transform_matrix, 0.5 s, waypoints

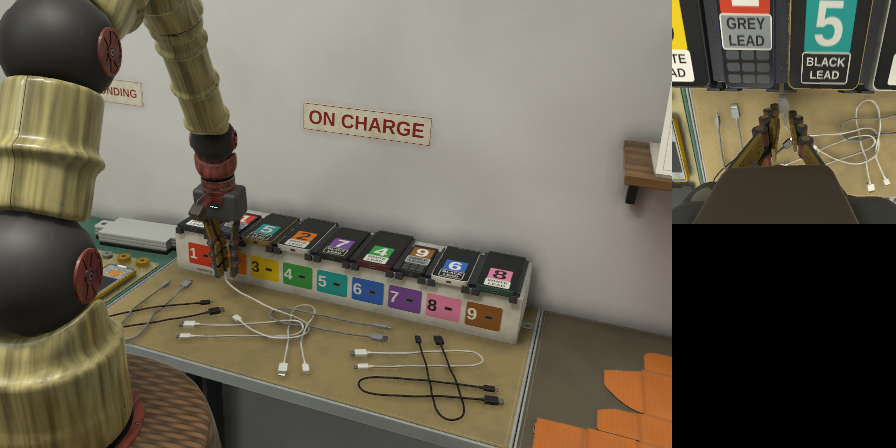R 653 57 67, 12 -1 -99, -9 -100 0, 15. Base. Camera -448 -409 682, 89 20 -40, 23 -97 3
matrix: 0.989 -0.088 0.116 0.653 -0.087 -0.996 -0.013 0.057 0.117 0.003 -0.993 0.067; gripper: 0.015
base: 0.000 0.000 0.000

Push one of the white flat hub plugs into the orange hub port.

matrix: 0.982 -0.144 0.121 0.659 -0.143 -0.990 -0.016 0.066 0.122 -0.001 -0.993 0.065; gripper: 0.000
